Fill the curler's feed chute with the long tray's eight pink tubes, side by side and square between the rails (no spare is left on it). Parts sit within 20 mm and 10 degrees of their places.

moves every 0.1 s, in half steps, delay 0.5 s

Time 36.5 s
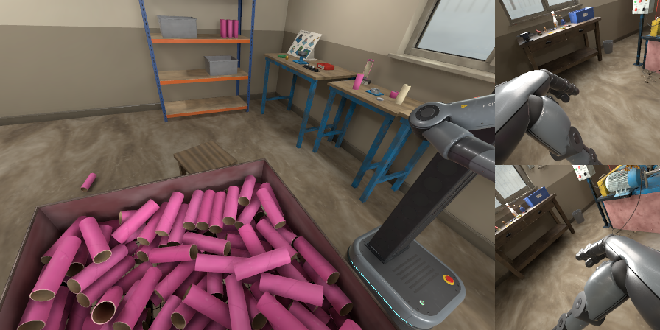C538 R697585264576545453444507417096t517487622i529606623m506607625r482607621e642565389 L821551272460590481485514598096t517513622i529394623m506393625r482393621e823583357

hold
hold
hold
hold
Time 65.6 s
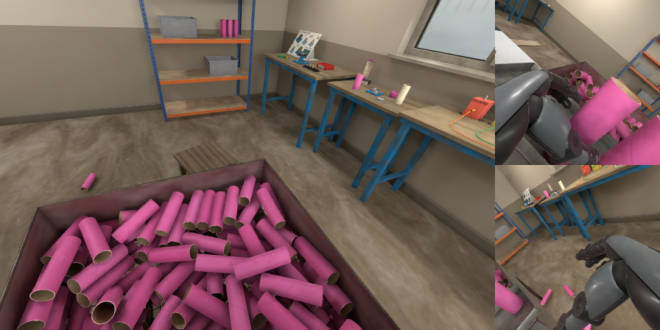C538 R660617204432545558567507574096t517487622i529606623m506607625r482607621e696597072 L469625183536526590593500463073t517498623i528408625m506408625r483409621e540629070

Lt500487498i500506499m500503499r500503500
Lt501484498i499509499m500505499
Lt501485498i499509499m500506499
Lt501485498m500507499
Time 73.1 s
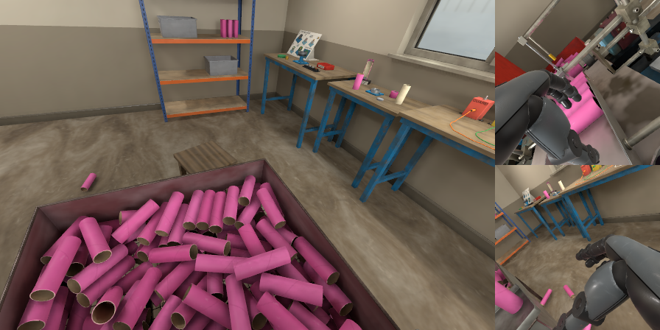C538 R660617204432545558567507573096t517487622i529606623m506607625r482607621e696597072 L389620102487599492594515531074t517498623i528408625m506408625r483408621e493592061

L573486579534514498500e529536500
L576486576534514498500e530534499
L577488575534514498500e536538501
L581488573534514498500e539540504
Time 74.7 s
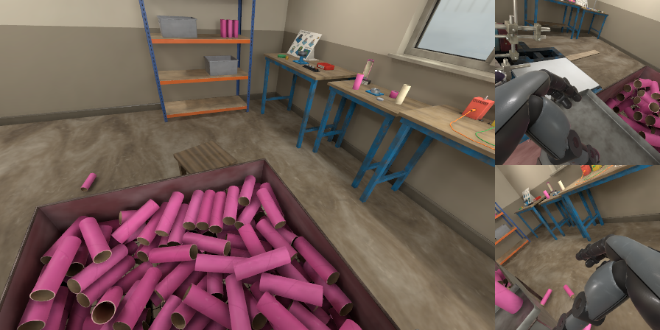C538 R660617204432545558567507574096t517487622i529606623m506607625r482607621e696597072 L458614166506557582600497494074t517498623i528408625m506408625r483408621e535624060

L534514511513506499500e504488480
L516506506506504499500e500494489
Le498498496
hold
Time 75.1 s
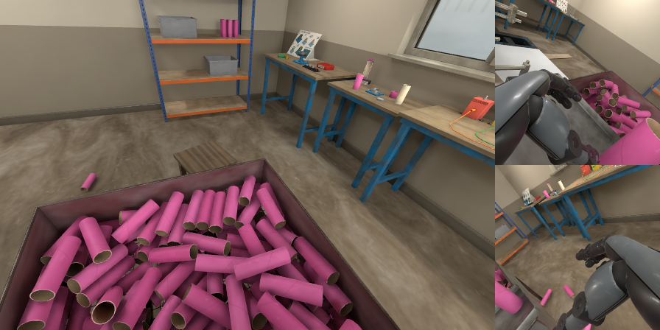C538 R660617205432545558567507573096t517487622i529606623m506607625r482607621e696597072 L478619174515534593599499484074t517498623i528408625m506408625r483408621e549624056

hold
L504506518
L508510538
L510512551e501524546
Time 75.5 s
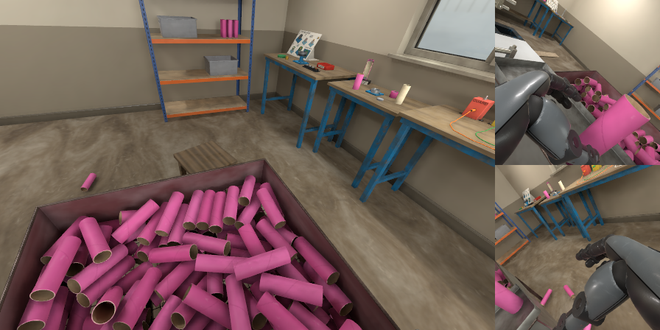C538 R660617205432545558567507574096t517487622i529606623m506607625r482607621e696597072 L484621176519526595598500480074t517498623i528408625m506408625r483408621e550623053

L510514552e492520541
L510512551e495516542
L509510544t500495500i500502500m500503500r500502500e502514543
L507510534t500490500i499508500m500508500r501508500e501510532
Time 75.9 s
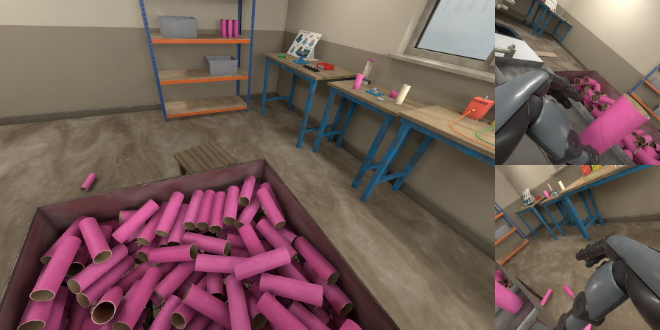C538 R660617204432545558567507574096t517487622i529606623m506607625r482607621e696597072 L485622180519526595598500480074t517498623i528408625m506408625r483408621e550625057

L504506524t500486500i499511500m500512500r501511500e497506519
L503502512t500494500i499511500m500511500r501511500
Lt500496500i500504500m500505500r500505500
Lt500497500i500504500m500503500r500504500
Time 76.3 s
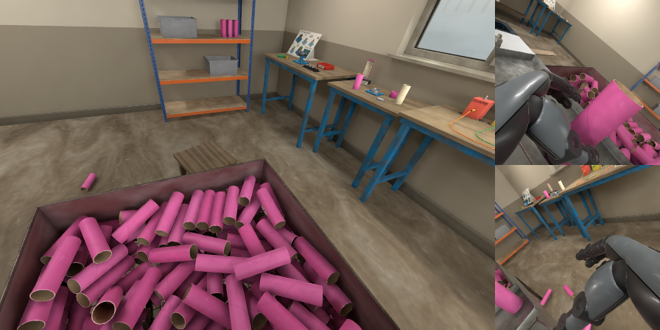C538 R660617204432545558567507574096t517487622i529606623m506607625r482607621e696597072 L487625190519526595598500480074t517498623i528408625m506408625r483408621e550629066

Lt500496500i500502500m500501500r500504500
Lt500490499i500505499m500503499
Lt501485498i500507499m500504499
hold
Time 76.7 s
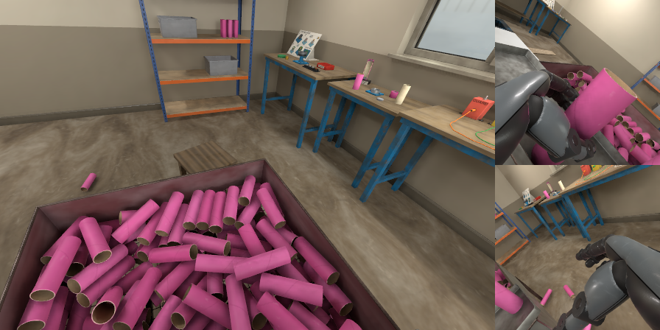C538 R660617204432545558567507574096t517487622i529606623m506607625r482607621e696597072 L488626194519526595598500480051t517487623i527420625m506420625r484420621e549630069

Lt501484498i499508499m500507499r500503499
Li499509499
hold
L500498500
L498482495e484498490
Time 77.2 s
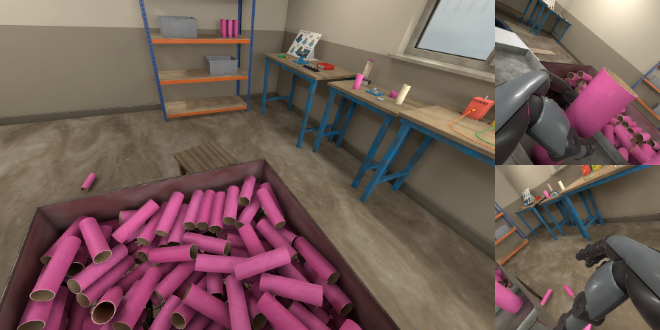C538 R660617204432545558567507574096t517487622i529606623m506607625r482607621e696597072 L488626194519526595598500480046t517484623i526422624m506421624r485422621e549630069

L492460488e473494484
L479442479493498499500e460490479
L465434470487494499500e444484479
L444438459478492501500
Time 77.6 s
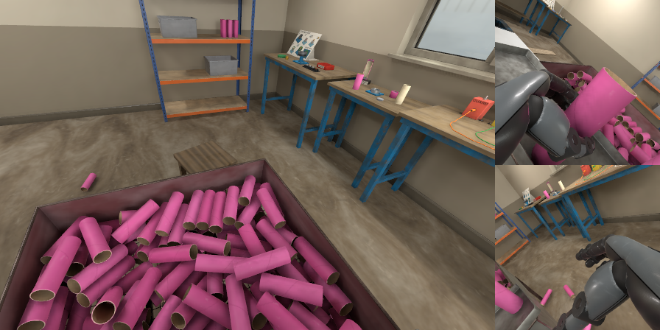C538 R660617204432545558567507574096t517487622i529606623m506607625r482607621e696597072 L488626194519526595598500480045t517484623i526423624m506422624r485423621e549630069

L426448452471490500500
L415454448467488500500
L414460445466486502500
L415460442466486502500
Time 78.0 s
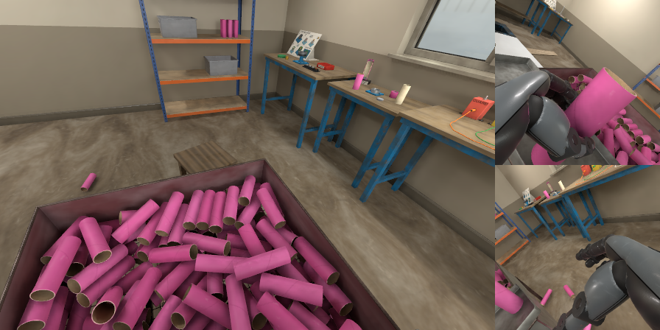C538 R660617204432545558567507574096t517487622i529606623m506607625r482607621e696597072 L483615190517531594598499482045t517485623i526423624m506422624r485423621e541627065

L416462439465486500500e423446489
L418462436467488500500e431444487
L420464435468488501500e440446489
L421470432468486501500e448446493
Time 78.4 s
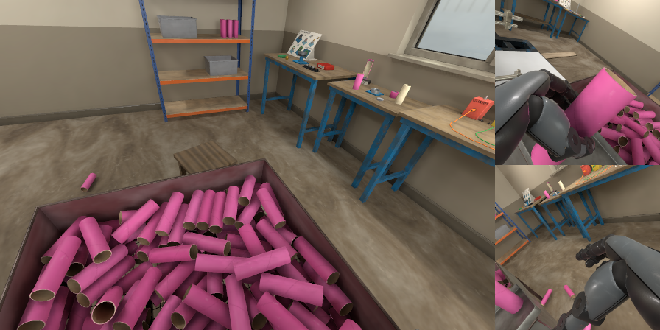C538 R660617204432545558567507574096t517487622i529606623m506607625r482607621e696597072 L466606178509551585600496491045t517485623i526423624m506422624r485423621e522620061

L423476431466486502500
L424490429465488500500
L425504426467488500500
L429516425470488501500
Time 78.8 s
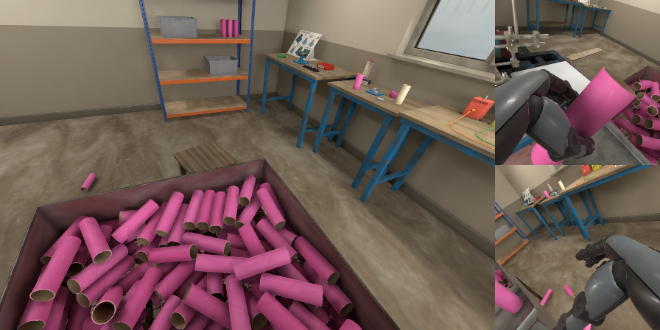C538 R660617204432545558567507574096t517487622i529606623m506607625r482607621e696597072 L447599164502571570600495502045t517485623i526423624m506422624r485423621e507608059

L432524423468488501500e486466484
L433530420468486501500e488464483
L435532419470486501500e490468487
L440534420470488501500
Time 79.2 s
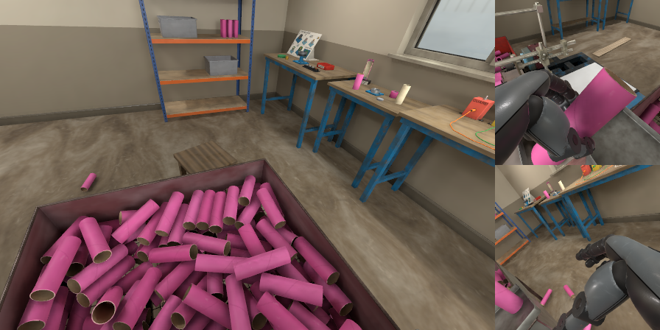C538 R660617204432545558567507574096t517487622i529606623m506607625r482607621e696597072 L430597148496586551599497512045t517485623i526423624m506422624r485423621e499598057

L442534419470488502500
L444536415470488502500
L446536415470488501500
L450538413470488501500e491474495
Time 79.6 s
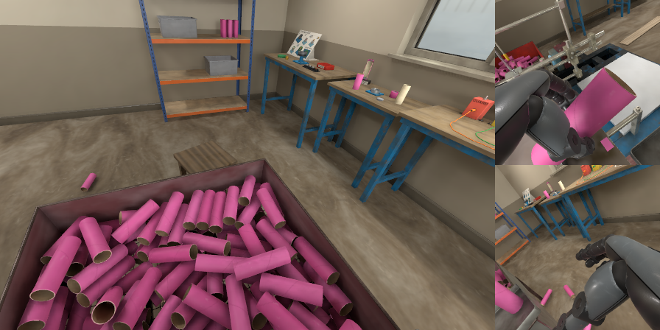C538 R660617204432545558567507574096t517487622i529606623m506607625r482607621e696597072 L416604130492595529598502522045t517485623i526423624m506422624r485423621e497591054

L452538412470490502500e491476495
L454540413470490502500e493482499
L456542412470488502500e492488506
L460542417472488502500e491490509
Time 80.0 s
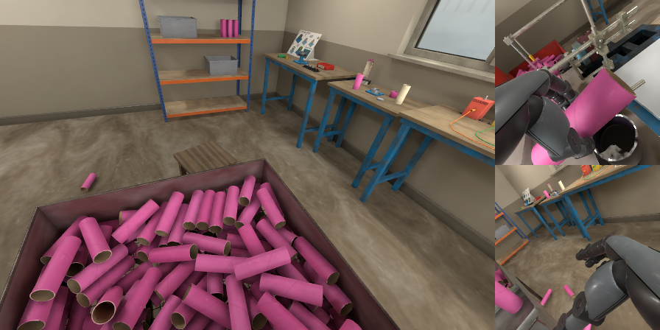C538 R660617204432545558567507574096t517487622i529606623m506607625r482607621e696597072 L403612112490599506595508529045t517485623i526423624m506422624r485423621e495587053

L467544423476490500500e492494510
L476536443481494502500
L485524463487496501500
L493512484
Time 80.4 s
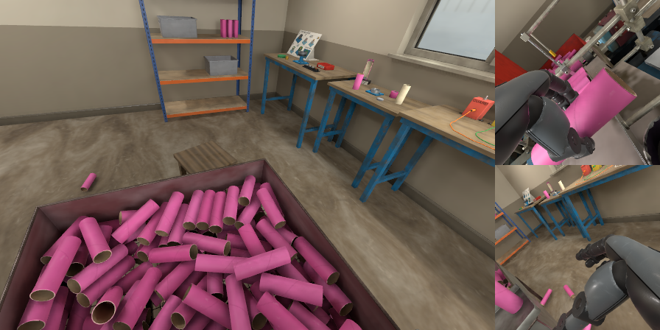C538 R660617204432545558567507574096t517487622i529606623m506607625r482607621e696597072 L392621092490598483593515534045t517485623i526423624m506422624r485423621e493583053

Lt500484497i500507499r500502500
hold
hold
L502518499
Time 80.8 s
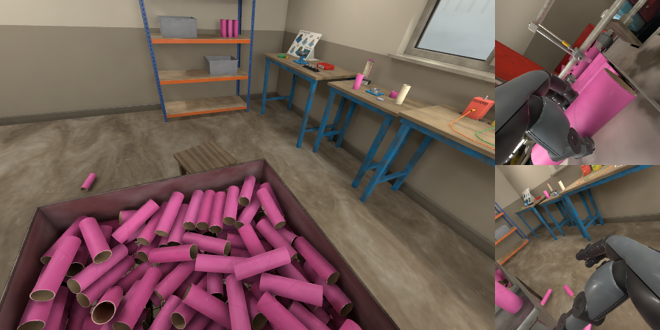C538 R660617204432545558567507574096t517487622i529606623m506607625r482607621e696597072 L387628078491595469591521537045t517485623i526423624m506422624r485423621e492582055

L502536499
L500552500502500499500
L498558501
L500554500
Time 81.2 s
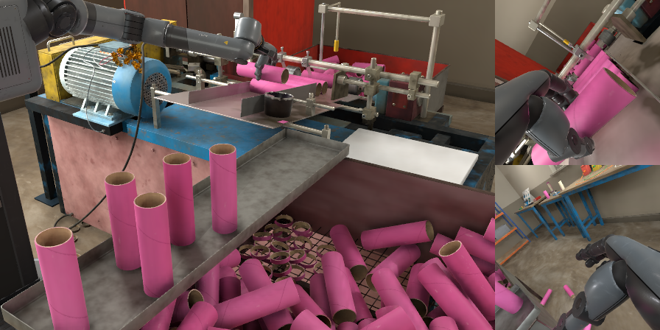C527 R353618424589545489484507402096t517487622i529606623m506607625r482607621e251598515 L514630679490594532444521420045t517484623i526423624m506422625r485422621e413583640

L498542498t500488498i500505499m500504499r500502500
L500528498t500496500i500502500m500501500r500501500
L500518500t500501500i500499500m500499500r500499500
Lt500501500i500499500m500499500
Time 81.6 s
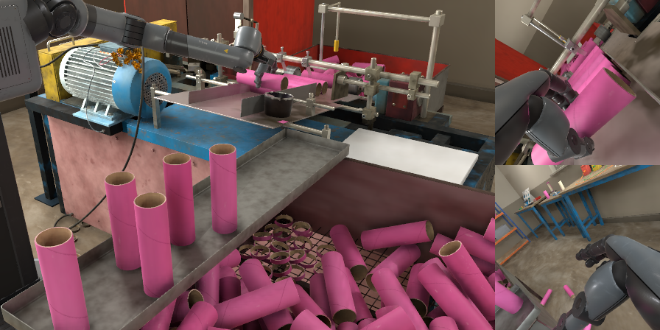C527 R353618424589545489484507402096t517487622i529606623m506607625r482607621e251598515 L514640679490595531444520420045t517484623i526423624m506422625r485422621e414587638

L500502500t500501500i500498500m500498500r500498500
Lt500502500i500498500m500498500r500497500
Lt500506500i501494500m500494500r499494500
Lt500508500i501494500m500494500r499494500
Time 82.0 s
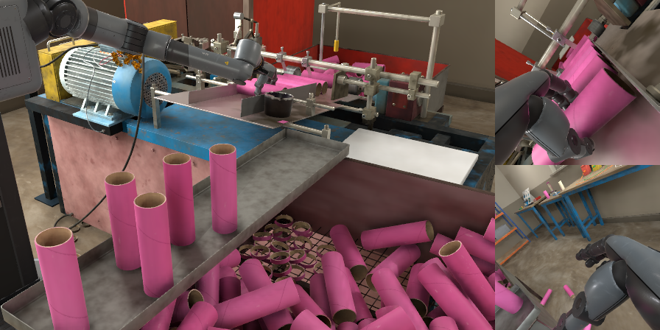C527 R353618424589545489484507402096t517487622i529606623m506607625r482607621e251598515 L514647679490595531444520420047t517486623i526423625m506421625r485422621e415590636

Lt501509500m500496500
Lt501508500
L498498498t501508500i500499500
L501484492
L504462486e496480512
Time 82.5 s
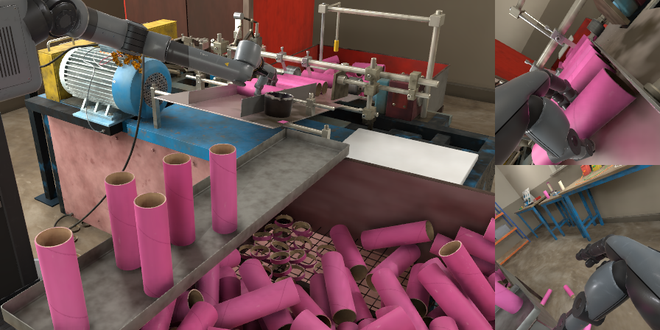C527 R353618424589545489484507402096t517487622i529606623m506607625r482607621e251598515 L514647679490595531444520420054t516487623i527418625m506417625r484417621e415590636

L507438481t500499500
L509428469496502497500t500501500i500495500m500495500r500495500
L511430453490506496500t500502500i501494500m500494500r499494500
L514438437486508496500
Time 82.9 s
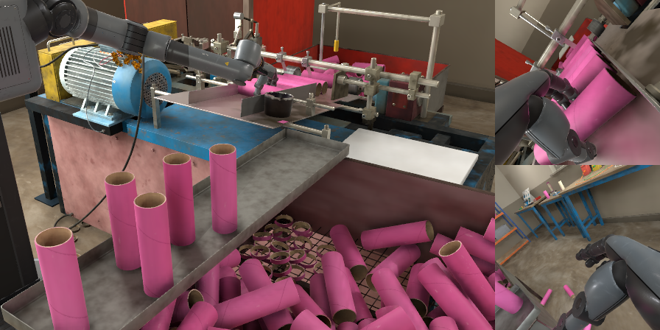C527 R353618424589545489484507402096t517487622i529606623m506607625r482607621e251598515 L514646679490595531444520420063t517494623i527414625m506414625r484414621e414590636

L516448420481512495500
L516458407477514492500e495496503
L515464403475514490500
L513468403475514492500
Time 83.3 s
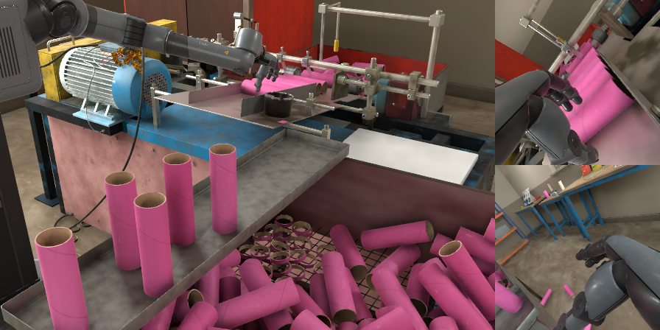C527 R353618424589545489484507402096t517487622i529606623m506607625r482607621e251599515 L515633673492595529443519420068t517497623i527412625m506412625r484412621e413585639

L509476400475514492500
L510482398475516490500
L506486398475516490500
L504486397473516492500e502518490
